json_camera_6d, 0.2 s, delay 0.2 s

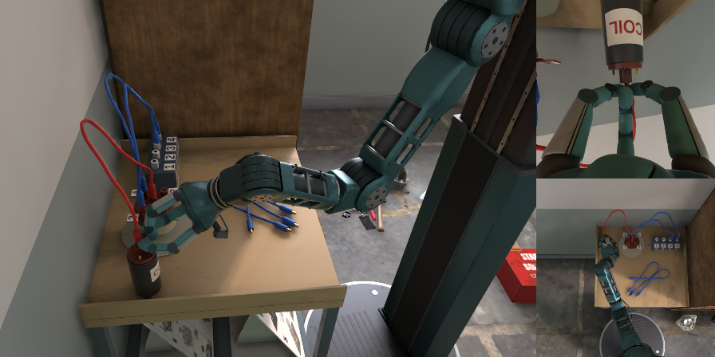R -226 102 767, -88 48 -6, 14 12 -98, 9, tips 0 -9 151, 13 8 149, 12 -7 130. Base. Camera 705, 5 -79 -62
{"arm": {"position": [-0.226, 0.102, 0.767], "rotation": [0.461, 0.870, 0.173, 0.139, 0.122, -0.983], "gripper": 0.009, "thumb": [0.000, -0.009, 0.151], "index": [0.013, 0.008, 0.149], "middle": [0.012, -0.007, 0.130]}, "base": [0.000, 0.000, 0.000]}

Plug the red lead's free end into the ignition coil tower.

{"arm": {"position": [-0.226, 0.104, 0.771], "rotation": [0.464, 0.868, 0.176, 0.130, 0.130, -0.983], "gripper": 0.000, "thumb": [0.000, 0.009, 0.141], "index": [-0.004, -0.002, 0.138], "middle": [0.011, -0.007, 0.130]}, "base": [0.000, 0.000, 0.000]}
